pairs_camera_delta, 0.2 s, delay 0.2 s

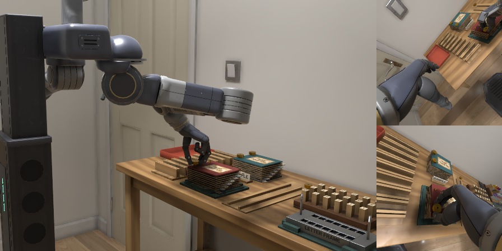R 25 121 1410, -2 98 18, 96 -3 28, 18, tips 14 28 124, 24 62 125, 6 61 125, -10 43 56, -22 42 51. L -269 -103 1592, -12 99 10, -92 -7 -39, 96, tips 15 12 123, 21 -106 124, 4 -106 125, -13 -107 122, -28 -104 102. Base. Camera 443, 2 -98 -18

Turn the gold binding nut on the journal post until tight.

R: position x=+0 y=+0 z=+2 rotation rx=+0.1 ry=-15.1 rz=-2.9 grip=+7 thumb thumb_x=+0 thumb_y=-4 thumb_z=+0 index index_x=+0 index_y=+4 index_z=+0 middle middle_x=+0 middle_y=+4 middle_z=+0 ring ring_x=+0 ring_y=+0 ring_z=+0 little little_x=+0 little_y=+0 little_z=+0 | L: position x=+0 y=+0 z=+0 | base forward=+0 left=+0 turn_left=+0.0
